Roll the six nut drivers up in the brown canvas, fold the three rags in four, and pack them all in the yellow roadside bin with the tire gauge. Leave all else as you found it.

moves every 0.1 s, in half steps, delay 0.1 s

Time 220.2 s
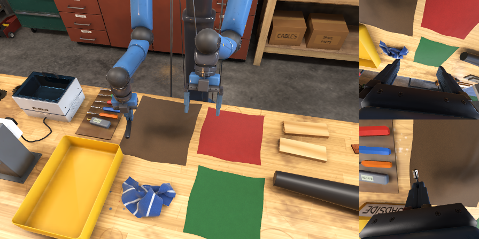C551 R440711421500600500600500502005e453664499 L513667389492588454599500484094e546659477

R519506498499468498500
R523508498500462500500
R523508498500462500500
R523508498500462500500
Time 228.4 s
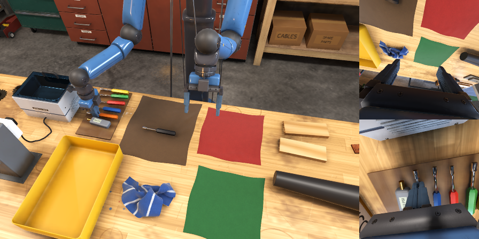C551 R395725441500600500522500598005e440665507 L513667389492588454599500484094e546659477

R534432487
R560442478500500500500
R582464477
R593486479500502500500
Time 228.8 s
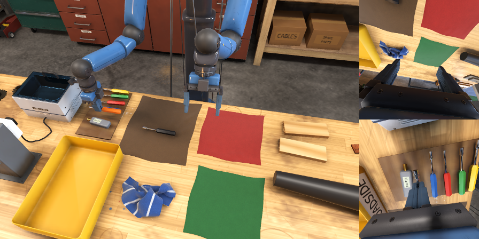C551 R407713437500600500522500598005e444666507 L513667389493588454599500484094e546659477

R598498479
R598498479
R598496479499502498500
R596498480
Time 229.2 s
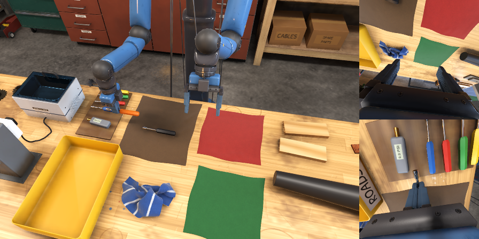C551 R428712432499600500523500597005e451667508 L513667389493588454599500484094e546659477

R596498480
R598496479500502500500
R598496479
R592502481499502498500
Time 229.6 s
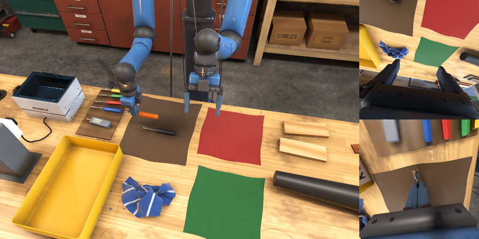C551 R450712427499600500524500597005e457667506 L513667389493588454599500484094e546659477

R570518485
R545536489
R533546490
R529546492
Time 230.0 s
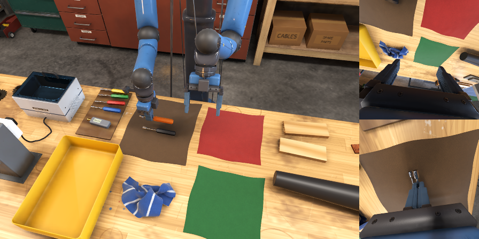C551 R462719424500600500525500597005e460666504 L513667389492588454599500484094e546659477

R517544495
R506540499
R500526500
R500512500
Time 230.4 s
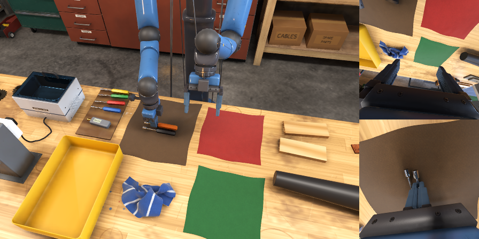C551 R464728423500600500525500597005e461666503 L513667389492588454599500484094e546659477

R500506500
R500504500
hold
hold
